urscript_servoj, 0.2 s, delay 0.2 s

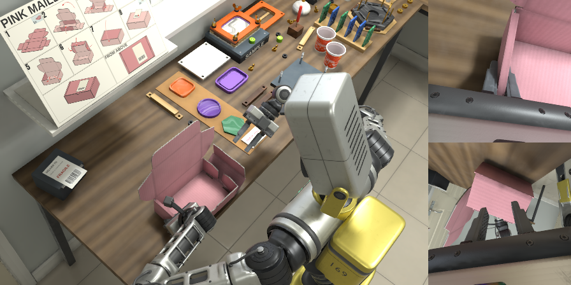R joints 22 54 -27 108 106 -69 81, 397 -151 121, 4 83 -55, -81 -29 -50, 40. L joints 57 52 -93 129 19 -77 87, 402 172 25, 58 1 -81, 0 -100 -1, 9. Torso joints 368. Base. Camera -56 622 1303, 35 -48 -80, -74 -67 8
servoj([0.3916, 0.9387, -0.4791, 1.8836, 1.8568, -1.1978, 1.4169]) # right
rq_move(161) # right
servoj([0.9962, 0.9109, -1.6302, 2.2436, 0.3362, -1.3434, 1.5220]) # left
rq_move(235) # left
set_torso([0.368])
set_base([0.000, 0.000, 0.0000])

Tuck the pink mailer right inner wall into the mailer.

servoj([0.5341, 0.9228, -0.5784, 1.9937, 1.5973, -1.2997, 1.1457]) # right
rq_move(173) # right
servoj([0.9937, 0.8962, -1.6355, 2.2255, 0.3401, -1.3619, 1.5230]) # left
rq_move(244) # left
set_base([0.000, 0.000, -0.0001])
